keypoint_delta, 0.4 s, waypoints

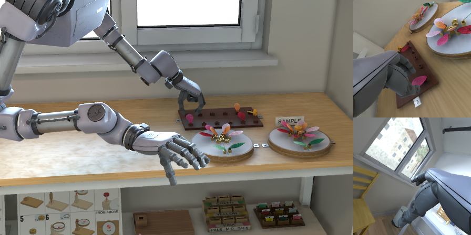R 37 678 1217, 60 71 -36, 59 -70 -40, 96, tips 15 -12 123, 26 105 124, 5 106 125, -16 106 122, -40 102 103. L 66 872 2022, -2 99 11, -99 0 -14, 34, tips 15 -23 124, 23 -71 125, 5 -71 125, -11 -40 65, -27 -38 59. Base. Camera 930, 1 41 91, 100 -2 0

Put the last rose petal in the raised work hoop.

R500500500 L500515500504500501495500500t500501500i500501500m500500500r500500500l500500500 B500500500
